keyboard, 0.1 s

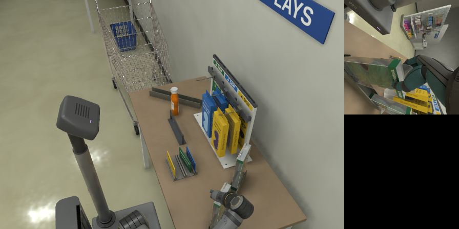R 177 1097 665, 29 82 50, -87 0 50, 26, tips 13 20 104, 20 59 105, 5 58 105. Base. Camera 1344, -2 68 73, 100 3 0

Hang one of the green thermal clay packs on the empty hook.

> r3 x15
